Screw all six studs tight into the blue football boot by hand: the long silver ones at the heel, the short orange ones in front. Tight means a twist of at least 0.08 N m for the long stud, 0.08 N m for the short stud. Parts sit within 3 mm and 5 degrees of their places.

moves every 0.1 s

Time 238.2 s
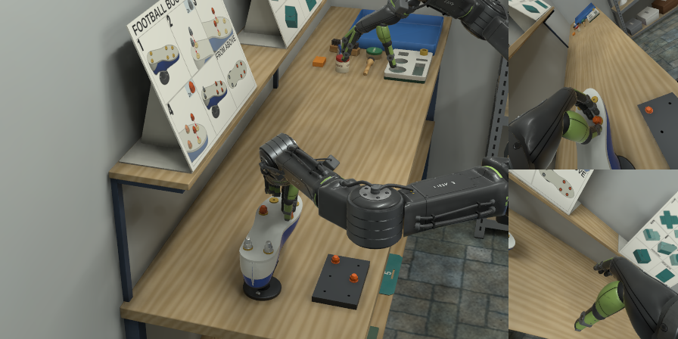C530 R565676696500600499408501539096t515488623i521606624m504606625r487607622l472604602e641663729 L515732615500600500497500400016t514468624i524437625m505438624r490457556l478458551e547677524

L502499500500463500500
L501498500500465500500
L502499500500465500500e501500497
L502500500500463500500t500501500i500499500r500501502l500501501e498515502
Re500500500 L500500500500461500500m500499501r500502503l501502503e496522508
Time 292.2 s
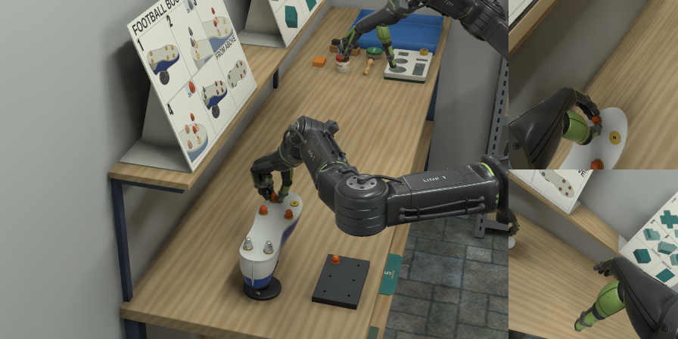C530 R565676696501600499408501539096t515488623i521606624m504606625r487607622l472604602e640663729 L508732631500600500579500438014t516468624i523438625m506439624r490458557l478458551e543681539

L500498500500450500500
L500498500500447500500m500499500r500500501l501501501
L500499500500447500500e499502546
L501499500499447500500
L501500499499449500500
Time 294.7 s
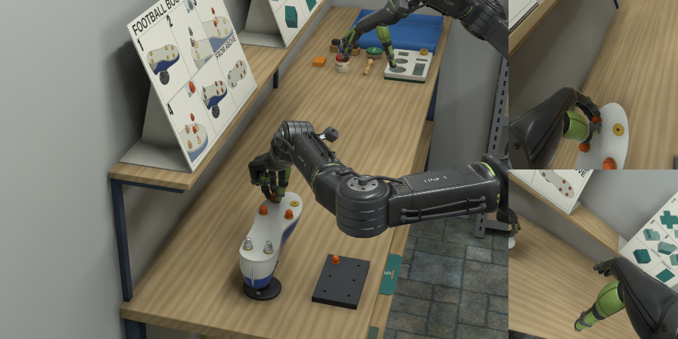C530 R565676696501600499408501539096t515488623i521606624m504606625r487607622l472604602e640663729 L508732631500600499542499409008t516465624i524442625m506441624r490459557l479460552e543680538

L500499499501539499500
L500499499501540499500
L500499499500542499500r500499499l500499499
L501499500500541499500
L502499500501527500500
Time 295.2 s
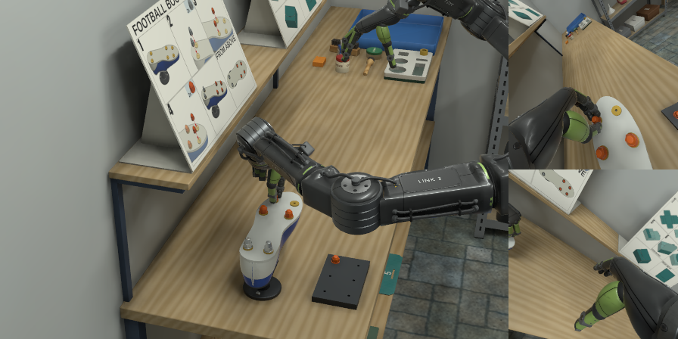C530 R565676696501600499408501539096t515488623i521606624m504606625r487607622l472604602e641663729 L508732631500600500471500404008t517465624i524442625m506441624r490458556l478458551e542686548

L502498500501510500500
hold
Lt498492497i499502499m500503499r500499499
Lt498492498
hold
hold
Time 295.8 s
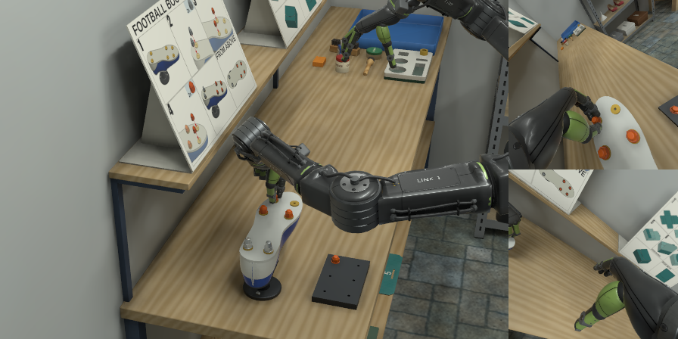C530 R565676696501600499408501539096t515488623i521606624m504606625r487607622l472604602e641663729 L508732631500600500467500406009t516466624i523442625m506441624r490457555l478458551e542686550

hold
hold
L502498500500498500500t499496499i500501500m500501500
L502498500500493500500t500500499i500501500m500501500
L501499500500478500500t500502500i500498500m500498500e500496483
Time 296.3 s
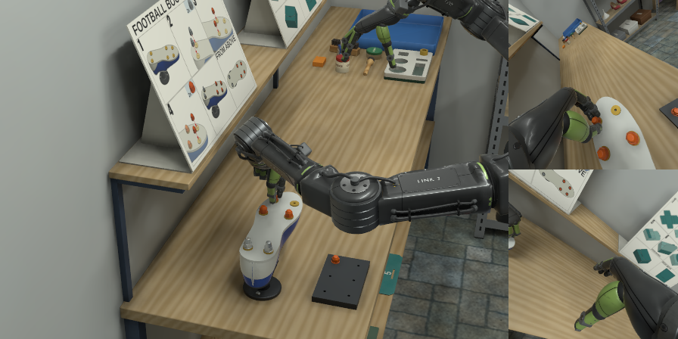C530 R565676696501600499408501539096t515488623i521606624m504606625r487607622l472604602e641663729 L508732632500600500472500404010t515467624i523442625m506441625r490457555l478458551e542686549

L501499500500463501500t500502500i500496500m500497500
L501498499500459501500
L501498499501460500500i500498500
L501500499501461500500t500501500r500501502l500501501
L501499500500461500500i500499500m500499500r500501503l500500503
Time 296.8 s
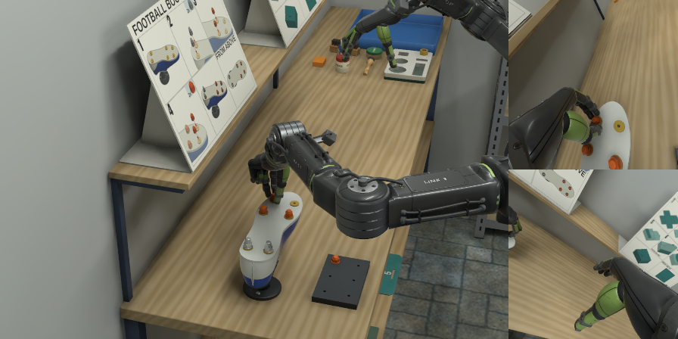C530 R565676696501600499408501539096t515488623i521606624m504606625r487607622l472604602e640663729 L508732631500600500542500409015t515469624i523438625m506438625r490457556l478458551e543681538

L501499500500460500500t500501500r500501503l500501503
L501499500500457500500t500501500r500501506l501502506
L501499500500453500500l501501503
L501498500500452500500i500499500r500501503
L501499500500452501500r500500502l500500502
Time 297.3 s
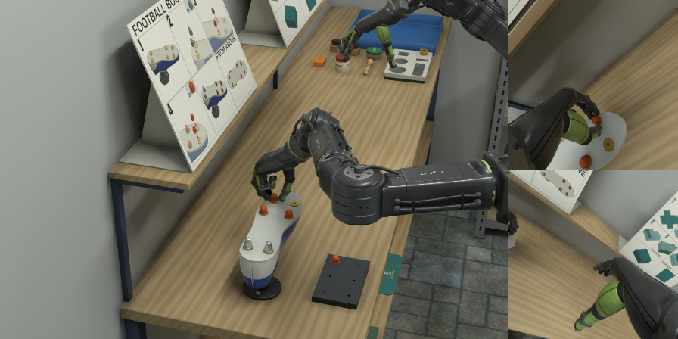C530 R565676696501600499408501539096t515488623i521606624m504606625r487607622l472604602e640663729 L508732632501600500595499469018t515470624i523437625m506437625r490459563l479460556e542679547

L500499499500452501500r500500502e499499544
L501499499500455500500
L501499499499472499500r500500502l500500502
L502499499499490499500
hold
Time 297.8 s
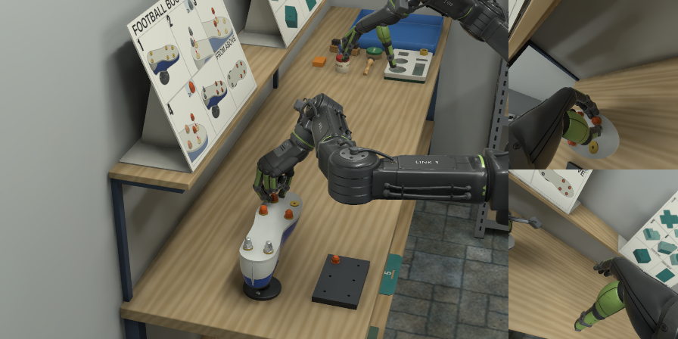C530 R565676696501600499408501539096t515488623i521606624m504606625r487607622l472604602e640664729 L508732632500600500596500529018t515470624i523437625m506437625r490459565l478460559e542680562

Ll501501501
hold
hold
L500500498
L499500498
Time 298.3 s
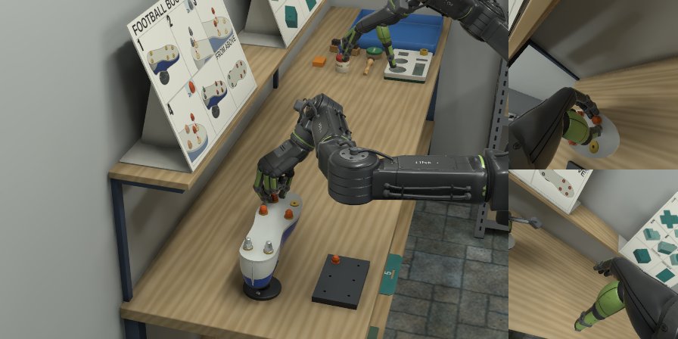C530 R565676696501600499408501539096t515488623i521606624m504606625r487607622l472604602e640664729 L508732632500600500596500529018t515470624i523437625m506437625r490459566l479461560e542680562

hold
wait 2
Lt500495500i500503500m500504500
L501499499500501500500
L501499499500503500500t500495500m500504500
L501499498500506500500t499500500i500503501m499500500
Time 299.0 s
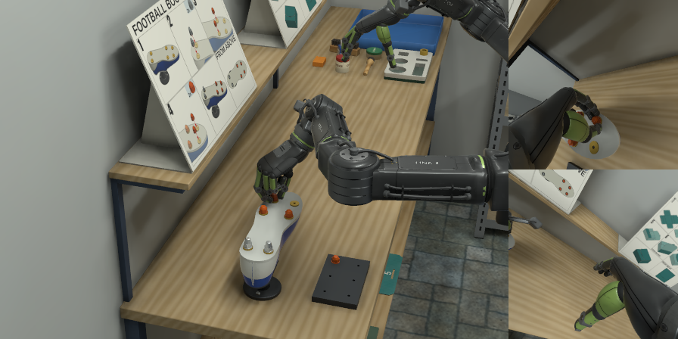C530 R565676696501600499408501539096t515488623i521606624m504606625r487607622l472604602e640664729 L508732632501600500596499527012t515466625i523439625m507440625r490459566l479461560e542680561

L501499498500516500500t500497499i500499500m500501499
L500499499500528500500t500492497i500501499m500504498r500500499l500499498
L500499498500539500500t501487496i499503498m500506498r500500497l501500497e500497466
L500499498501546500500
L500499498501549500500t500487496i499504499m499508497r500500497l501500497
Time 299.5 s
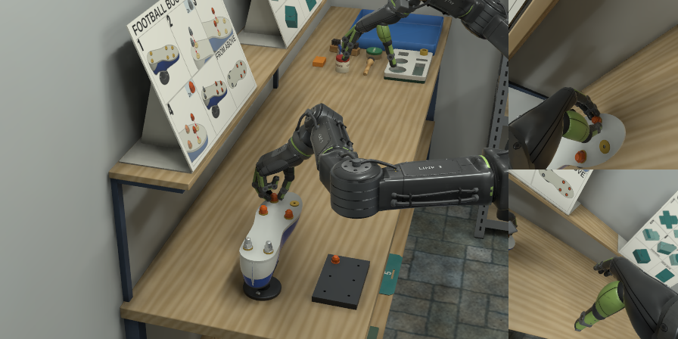C530 R565676696500600499408501539096t515488623i521606624m504606625r487607622l472604602e641662730 L508732632501600499595499470010t517465624i523441624m506441625r490459563l479461557e542679547

L500500498501548500500m500506498r500500497e503501471
L500499499501544500500t498487496l500500497e502496481
L500499499500540500500m500505498r500500497l500500498
L500499499500538499500l500500498
L500500499501537499500r500499497l500499498
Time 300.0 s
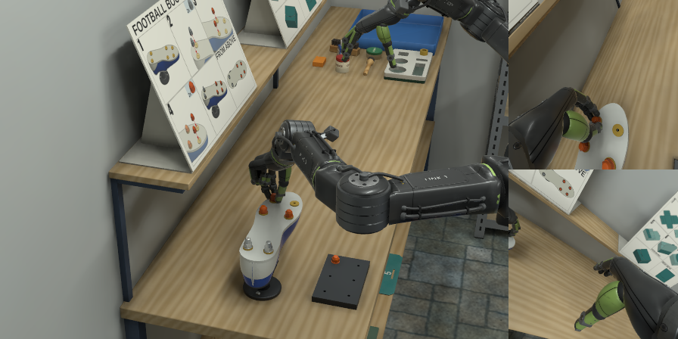C530 R565676696501600499408501539096t515488623i521606624m504606625r487607622l472604602e640664729 L508732631500600499543499410009t517465624i523441624m506441625r491460559l479461554e543679538

L500500499501537499500
L500499500500540500500t497487495l500499498
L500499500500544500500r499499498e498520533
L500499500501538499500
L501499500501520499500
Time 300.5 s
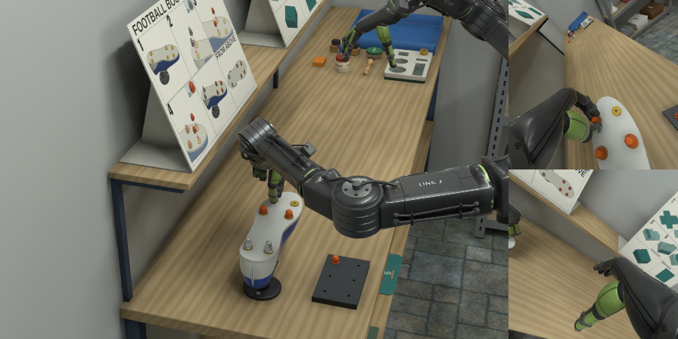C530 R565676696500600499408501539096t515488623i521606624m504606625r487607622l472604602e640663729 L508732631500600500472500404009t517465624i523440625m506441625r490458556l479459551e542687548

L502499500500506500500t496487495m500505498r500498499l500499499
hold
hold
L501499500499498499500t498493498i500502499m500503499r500501500
L501499500499493500500t501499500i501500500m500501500l500501501
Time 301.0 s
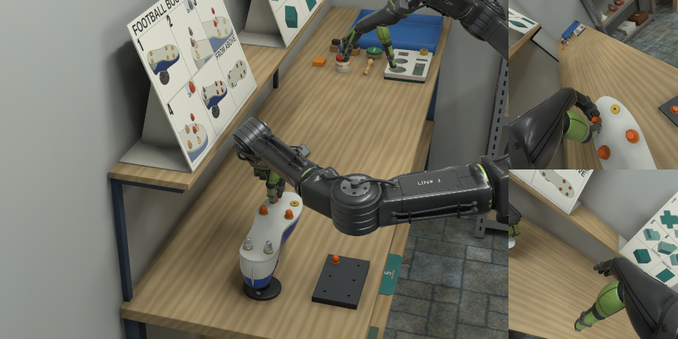C530 R565676696501600499408501539096t515488623i521606624m504606625r487607622l472604602e640663729 L508732631500600500468500405009t516465624i523441624m506441625r490457556l478458551e542687550

L501500500500478500500t501502500i500498500m500498500
L500500500500463500500t501502500i500497500m500497500
L501500499500458500500
L502499499500459500500i499500500
L502498500500460500500t499501500i500500501r500500503l501500502
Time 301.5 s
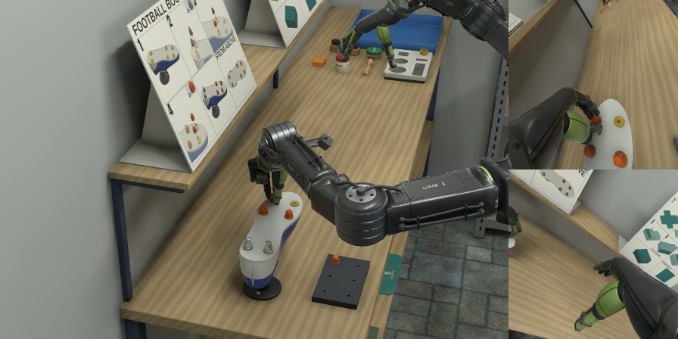C530 R565676696501600499408501539096t515488623i521606624m504606625r487607622l472604602e640663729 L508732631500600499529499404015t517468624i523438624m506438625r490458556l478459551e543685538

L501499500501459501500m500499500
L501499500501457501500
L501499500500455500500t499501500i500499500r500500503l500500502
L500498500500453500500i500499500r500500503
L500498500500452500500r500499503
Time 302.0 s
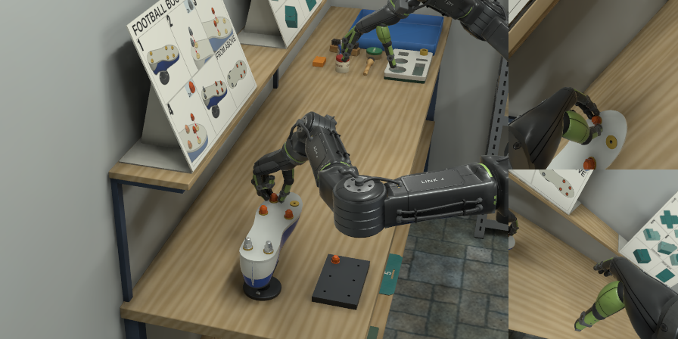C530 R565676696501600499408501539096t515488623i521606624m504606625r487607622l472604602e640663729 L508732631500600500589500455016t515469624i523438625m506437625r490458560l478460554e542683543

L501499500500452500500t500501500i501499500r500500502l500500502e498501538
L501500499499452500500m500499500r500500502
L501499499499452500500
L501500499499452500500r500500502l500500502e505500548
L502500499499458500500e506493541
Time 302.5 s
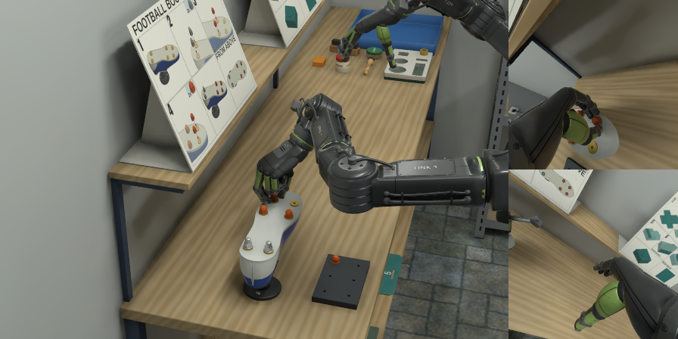C530 R565676696501600499408501539096t515488623i521606624m504606625r487607622l472604602e640663729 L508732632500600501591500543018t515470624i524437625m506436625r490458563l478460557e542684565

L502498499499476500500r500501501
Lr500501501l500500501
L501499498500499499500
Lr500501501
Lt500496500i500504500m500504500r500501501l501501501
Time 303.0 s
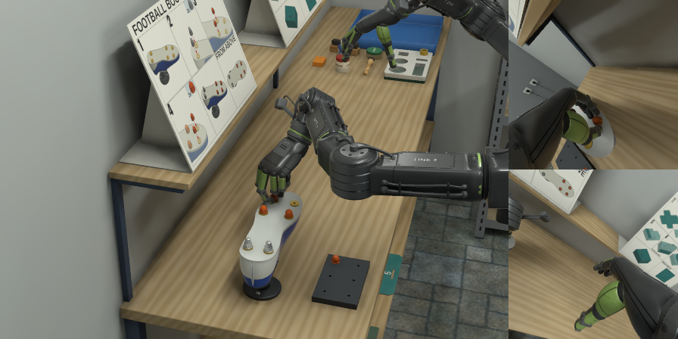C530 R565676696501600499408501539096t515488623i521606624m504606625r487607622l472604602e640663729 L508732632500600500579500561018t515470624i524437625m506436625r490459565l478460558e543683571

L500500499500501500500
L500500499500502500500t500496500i500505500l501501501
L501499498500503500500t500499500i500501500m501500500
L501499498500507500500t500494498i499502499m500502499r500500499l500500499
L500499498500518500500t501489496i499504498m500504498r500500497l500500497
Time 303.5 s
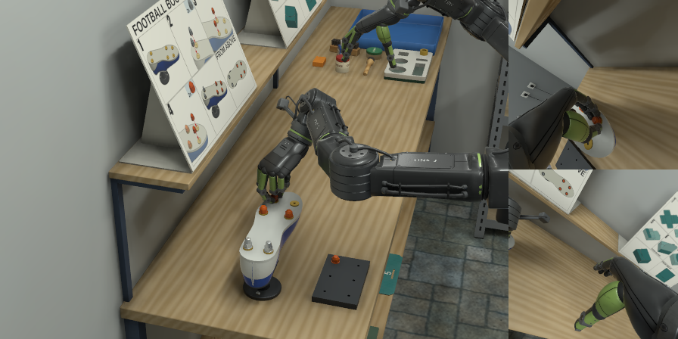C530 R565676696501600499408501539096t515488623i521606624m504606625r487607622l472604602e640663729 L508732632500600500583500556011t516466624i524441625m506439625r490460566l479461559e543683570

L500499498501531500500t500491497l501500497e495495471
L500499498501541500500i499504499r500500497
L500499498500547500500t499490497i499504499m500505498r500500497l501499498
L500499498500550500500t499488497i499504499l500500498e499498456
L500499498500550500500t499488496i499505499r500500497l500500498
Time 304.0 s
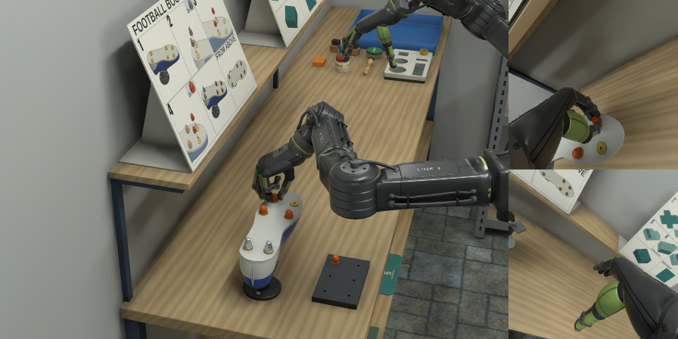C530 R565676696500600499408501539096t515488623i521606624m504606625r487607622l472604602e641663730 L508732632500600499598500483008t516465624i523442625m506441624r490460561l479460555e541681550

L501499498500550499500t499487496r500500497l500500498
L500499498501549499500t499488496l500499498e504497471
L500499499501544500500i499505498m500505498r500499497l500499498
L500499499501540500500
L500499499501539500500
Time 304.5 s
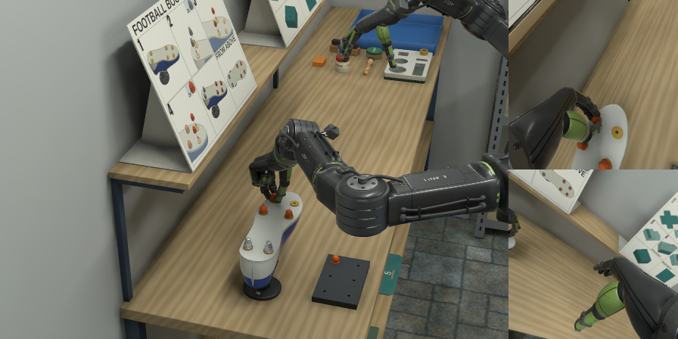C530 R565676696501600499408501539096t515488623i521606624m504606625r487607622l472604602e641663730 L508732631500600499551499414008t516464624i523442625m506441624r491459557l479459552e543680538

L500499499501539500500t498489496r499499499l500499499
L500499499501539500500
L500499500500542499500
L500499500500543499500m500504499r500498499
L501499500501530499500
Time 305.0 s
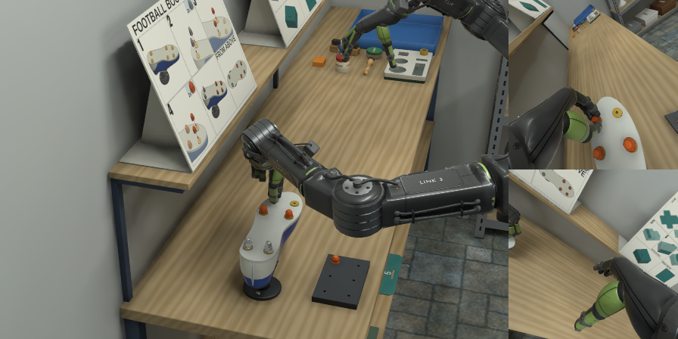C530 R565676696501600499408501539096t515488623i521606624m504606625r487607622l472604602e641663730 L508732631500600500478500403008t516465624i523442625m506441624r490458556l478458551e542686547

L501499500501512500500
L501499499500503500500
hold
hold
L501499500500498500500t498490497i500504499
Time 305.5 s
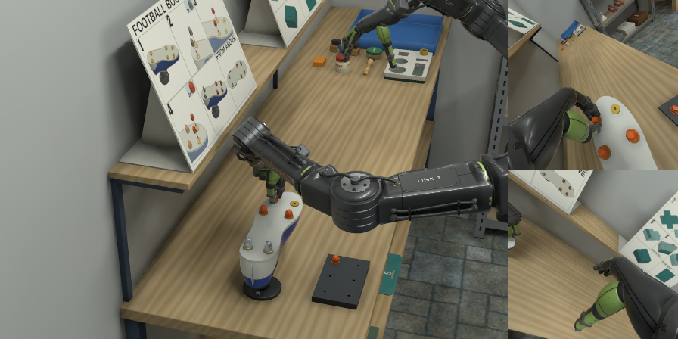C530 R565676696501600499408501539096t515488623i521606624m504606625r487607622l472604602e641663730 L508732631500600500467501406008t516465624i523442625m506441624r490457556l478458551e542686550

L501499500500493500500t499496499i500502500m500501500
L501499500499478500500t500501500i500499500m500499500
L500500500499463500500t500502500i500497500m500497500
L500500499500459501500t501502500i500496500m500497500
L501499499501460501500e501487482
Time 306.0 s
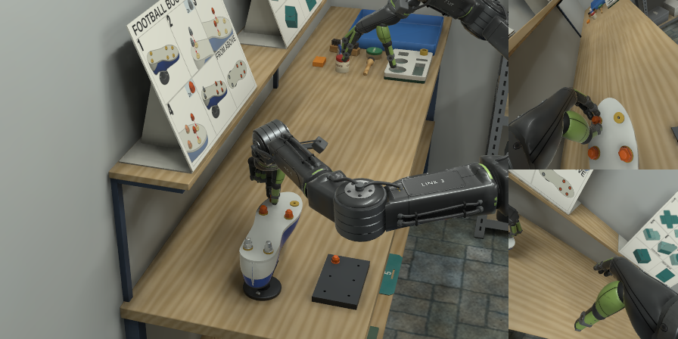C530 R565676696501600499408501539096t515488623i521606624m504606625r487607622l472604602e641663730 L508732631500600499513499401013t516467624i524439625m506439624r490457556l478458551e543684540

L501499500501460500500m500499500
L501498500501460499500m500501500
L501498500501459500500m500501500
L501499500500456500500
L501499500500452500500
